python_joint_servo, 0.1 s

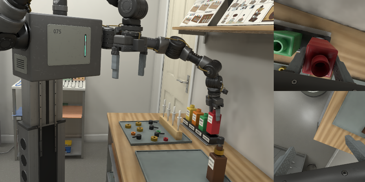R joints 140 -6 -139 91 -33 48 -170, 526 -34 463, 0 0 -100, 0 100 0, 110. L joints 87 59 -121 50 -56 12 -34, 510 711 157, 9 15 -98, 85 -53 0, 54. Torso joints 871. Base. Camera 1106 -639 598, -65 73 -22, 73 68 7
right.servo_j([2.441, -0.105, -2.420, 1.593, -0.584, 0.846, -2.962])
right.gripper.move(0.110)
left.servo_j([1.513, 1.034, -2.118, 0.867, -0.970, 0.204, -0.602])
left.gripper.move(0.054)
torso.move(0.871)
base.move(0.000, 0.000, 0.000)

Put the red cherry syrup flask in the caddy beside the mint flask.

left.servo_j([1.501, 1.028, -2.117, 0.857, -0.961, 0.208, -0.600])
left.gripper.move(0.044)
